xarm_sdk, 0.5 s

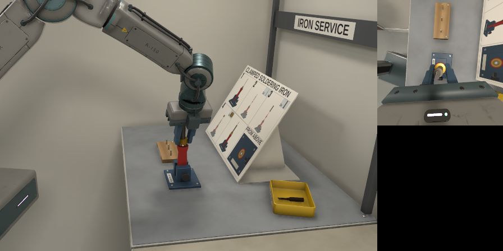R 549 315 128, -17 36 -92, 91 42 -1, 26. Camera 630 -629 504, -7 94 -33, 100 8 3
arm.set_servo_cartesian([549.0, 315.4, 128.1, -179.6, -23.4, 114.6])
arm.set_gripper_position(202)

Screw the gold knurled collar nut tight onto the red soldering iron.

arm.set_servo_cartesian([547.1, 316.5, 127.8, -179.7, -22.5, 49.6])
arm.set_gripper_position(4)
